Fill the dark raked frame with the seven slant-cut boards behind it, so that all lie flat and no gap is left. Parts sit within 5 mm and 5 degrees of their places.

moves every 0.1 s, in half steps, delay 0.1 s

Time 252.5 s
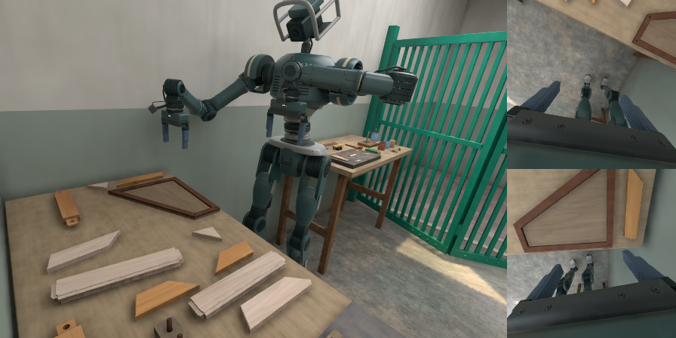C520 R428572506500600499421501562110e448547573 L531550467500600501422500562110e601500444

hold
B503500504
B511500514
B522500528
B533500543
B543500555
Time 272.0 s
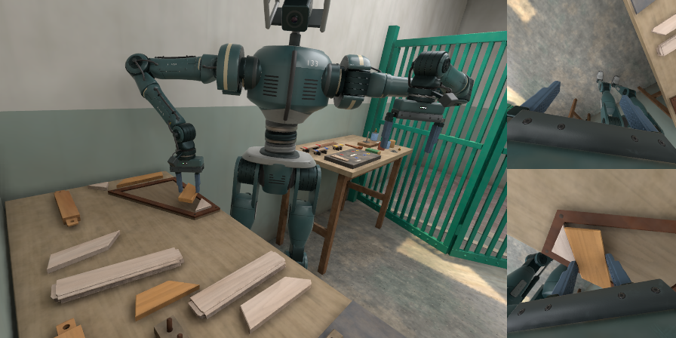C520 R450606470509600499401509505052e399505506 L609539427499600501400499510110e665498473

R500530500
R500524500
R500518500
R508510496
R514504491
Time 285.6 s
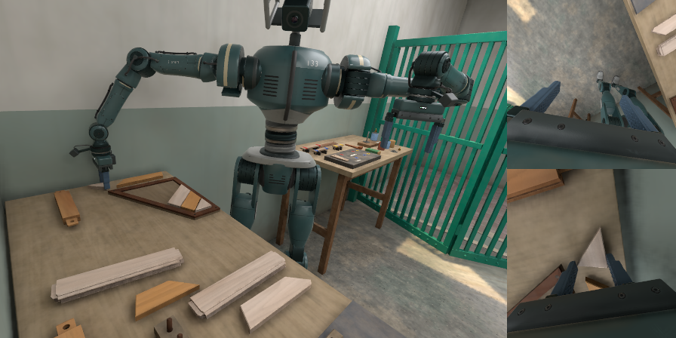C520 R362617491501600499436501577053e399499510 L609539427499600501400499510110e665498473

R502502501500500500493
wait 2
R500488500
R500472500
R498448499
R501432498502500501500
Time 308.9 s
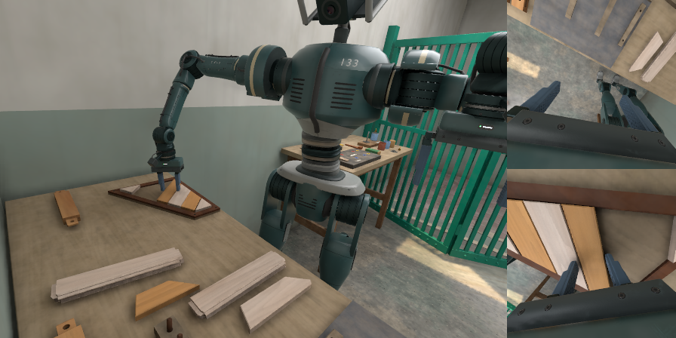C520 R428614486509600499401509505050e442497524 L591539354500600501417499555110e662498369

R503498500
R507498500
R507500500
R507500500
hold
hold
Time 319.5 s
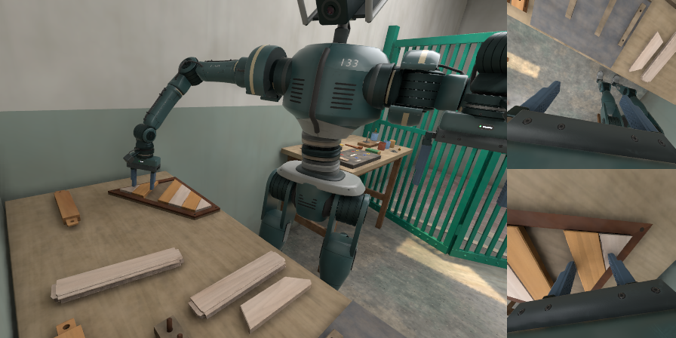C520 R401613487491600499401491505059e441503523 L591539354500600501417499555110e662498369

hold
R503500500
R504496501
R506484499
R508470493500502500500
R527464471500506500500
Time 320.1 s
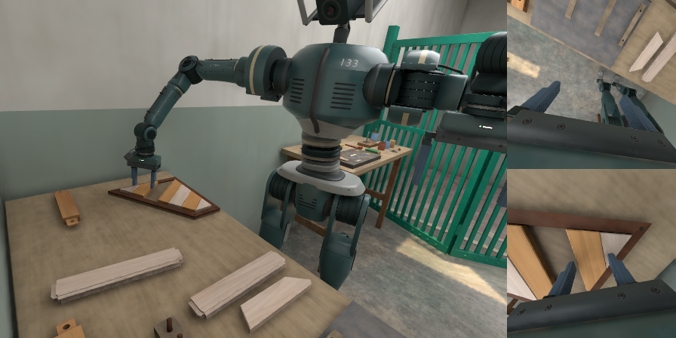C520 R401611487491600499401491505059e441501523 L591539354500600501417499555110e662498369

R554466446498510499505
R577472425498514499500
R585480414498518499500
R592488409500518497500
R593492407498518496500
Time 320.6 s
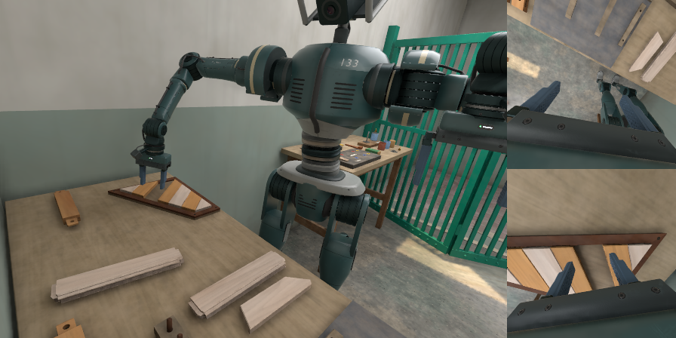C520 R418604470491600499402491516064e442498524 L591539354500600501417499555110e662498369

R596496407497518498500
R595498409498520499500
R595498409498520499500e494584455
R594498406500518497500e495588441
R596498407500518497500
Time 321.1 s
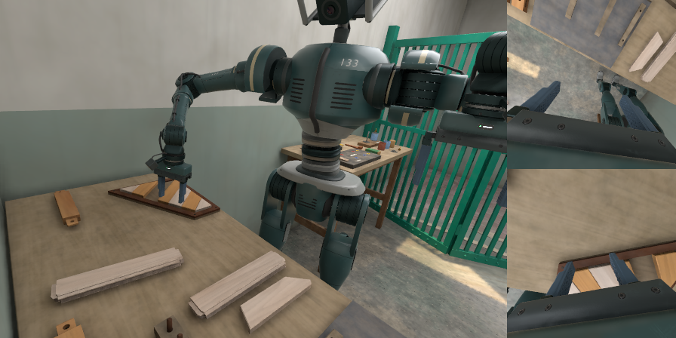C520 R442602446493600499406493533064e440516517 L591539354500600501417499555110e662498369

R595500409500518497500
R596500407497518498500
R593500410497518498500
R595502411500518497500
R597502408500518497500
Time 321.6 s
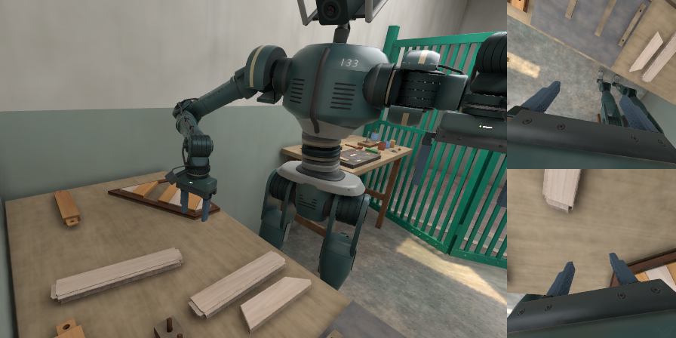C520 R466602421495600499412496547064e443540495 L591539354500600501417499555110e662498369

R595500409500518497500
R595500409500518497500
R595502409497518498500e560534395
R596502407497518498500
R595502409500516497500
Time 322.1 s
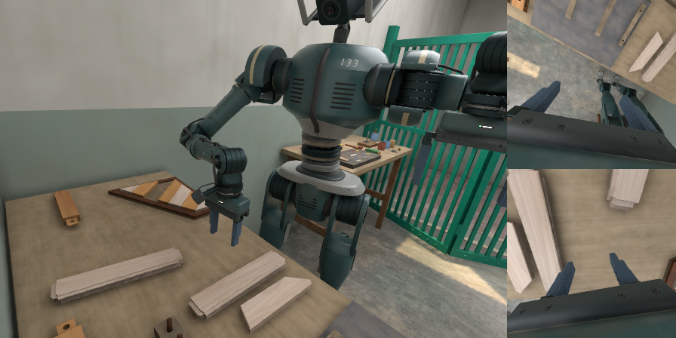C520 R491603397497600499421498562064e456555466 L591539354500600501417499555110e662498369

R595504409500516497500
R595504409497518498500
R593506410497518498500
R580510425498514496500
R562516442500512497500
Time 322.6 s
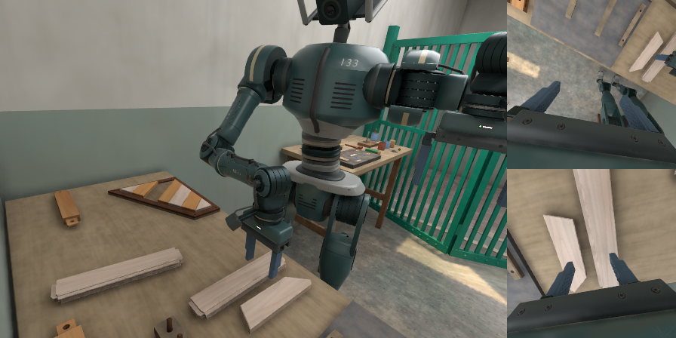C520 R515604373499600500432500573064e477557441 L591539354500600501417499555110e662498369

R536520462498508499500
R519520479
R506516492
R504508498
R500504500
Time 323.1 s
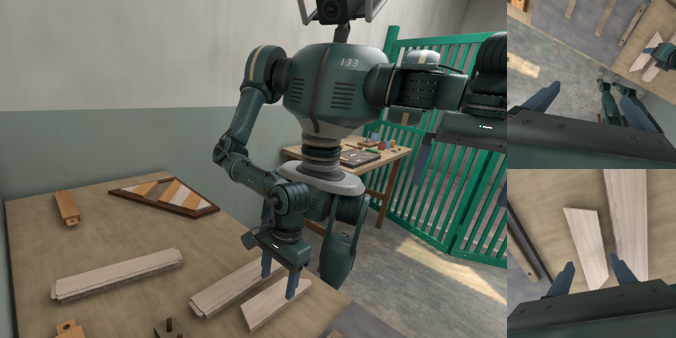C520 R522608366500600499435501576064e488556434 L591539354500600501417499555110e662498369

hold
hold
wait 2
R499510502
R499522502
R499530502
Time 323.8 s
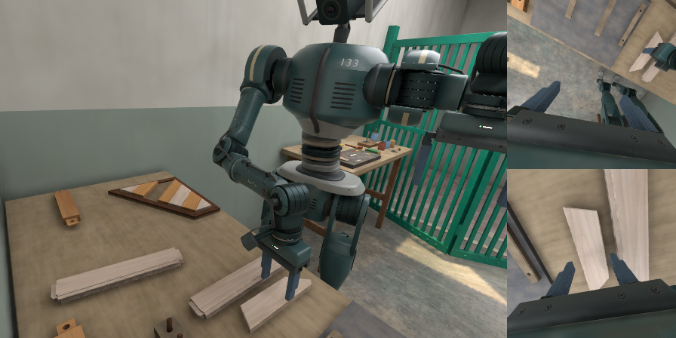C520 R522609366500600499435501576064e488556434 L591539354500600501417499555110e662498369

R502528501
R502524501e500500500
R500518500500500500485
R498510499
hold
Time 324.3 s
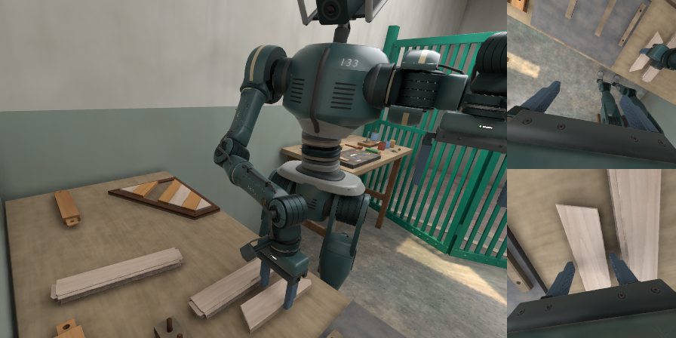C520 R522615366500600499435501576062e489557434 L591539354500600501417499555110e662498369

hold
hold
R500502500500500500492
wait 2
R500486500
R498468503
R488446513500498500500
R473436529500494500500
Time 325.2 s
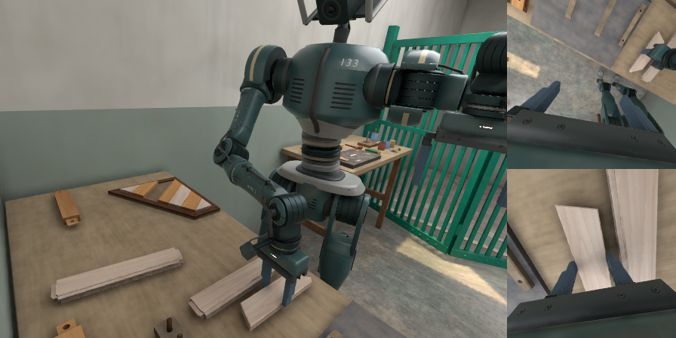C520 R522613366500600499435501576055e488557435 L591540354500600501417499555110e662498369

R446448557500488500500
R427472583500484500500
R416492597500482500500e409508589
R416496597500482500500e413498595
R413498597500482500500e417490600
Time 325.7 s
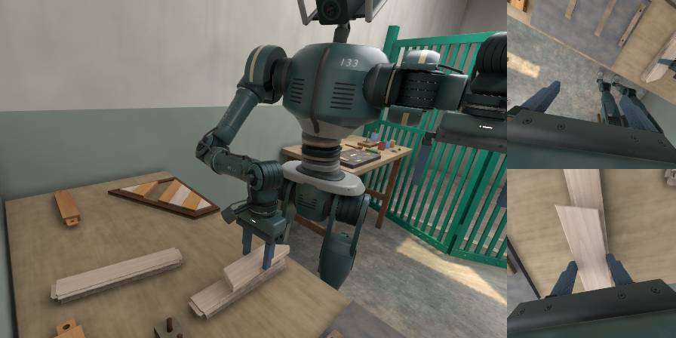C520 R508603383500600498427502569055e471558449 L590539354500600501417499555110e662498369

R415500596500482500500
R413500597500482500500
R413500597500482500500
R413500597500480500500
R415500599500480500500
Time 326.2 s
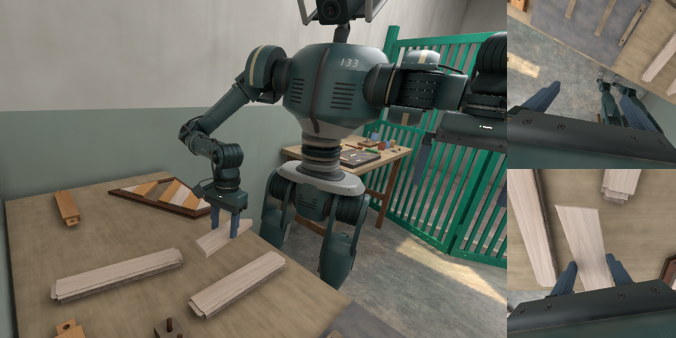C520 R486602408500600497417502556055e452553477 L591539354500600501417499555110e662498369

R416500597499482502500
R415500596499482502500
R415500596502482501500
R413498597502482501500
R415500596500482500500
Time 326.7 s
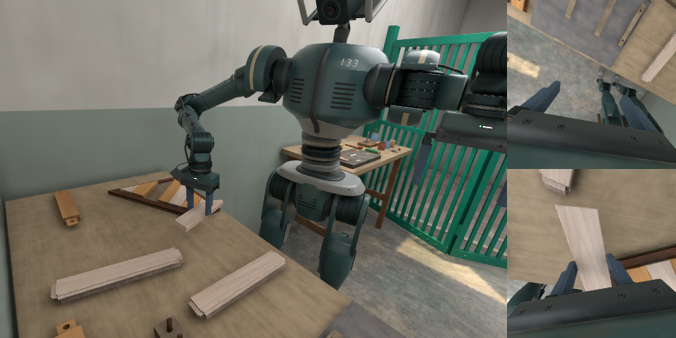C520 R464602434500600496409502541055e442533506 L591539354500600501417499555110e662498369

R415500596499482502500
R415500596499482502500
R415500596499482502500
R415500596499482502500
R415502596499482502500
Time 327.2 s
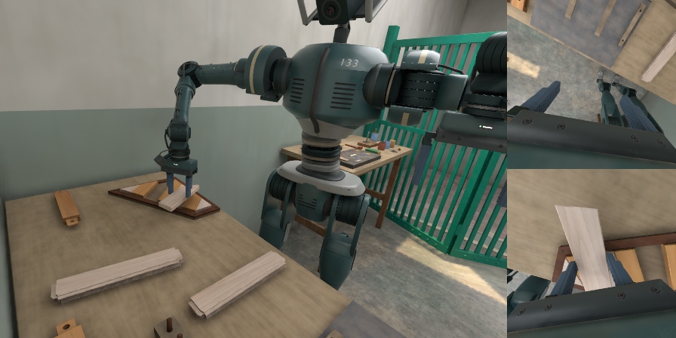C520 R442603459500600495403501525055e441503522 L591539354500600501417499555110e662498369

R416504597502482501500
R417506595502482501500
R429506580499484502500
R443506562499486502500
R462504544
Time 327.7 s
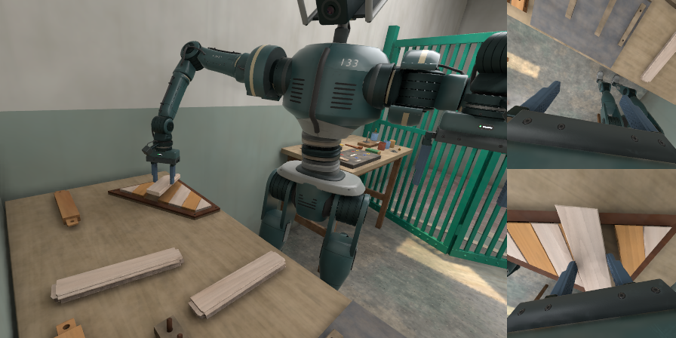C520 R422604483500600494401500510055e443488525 L591539354500600501417499555110e662498369

R477502527502494501500
R488502513
R496504505500498500500
hold
hold
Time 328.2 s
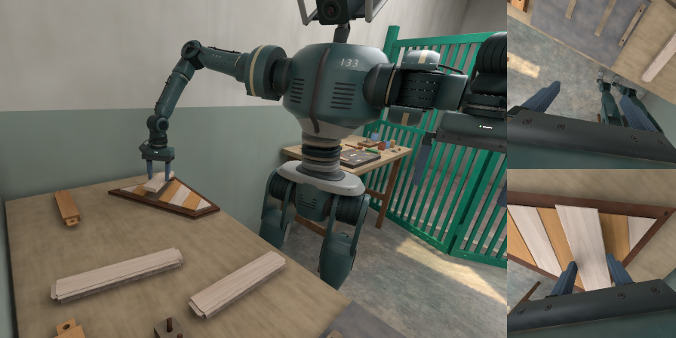C520 R416605490499600494400500505055e443488525 L591539354500600501417499555110e662498369

R501500498
hold
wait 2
R500502500
R501506498
R501510498
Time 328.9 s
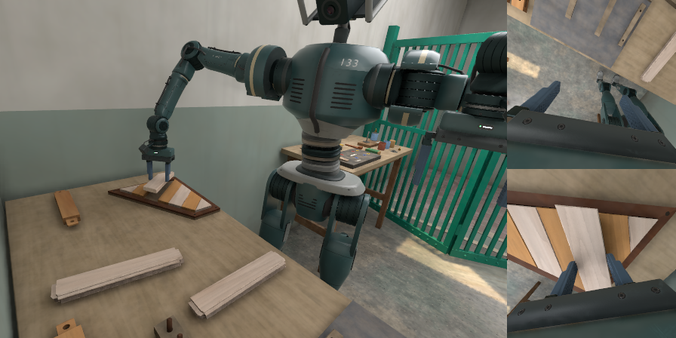C520 R416606490500600494400500505055e443488525 L591539354500600501417499555110e662498369

R501512498
R501512498
R501510498
R500510500
R500512500
